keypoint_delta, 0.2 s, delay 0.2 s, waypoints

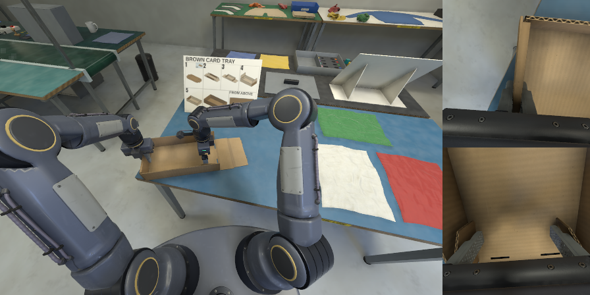R -76 602 432, 0 100 0, -15 0 99, 109. L -337 601 403, 1 100 1, 99 -1 16, 9. Base. Camera 625, 0 78 62, 100 0 0

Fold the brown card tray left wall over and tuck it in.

R513496514498500511501499491 L500502501496500497506500499
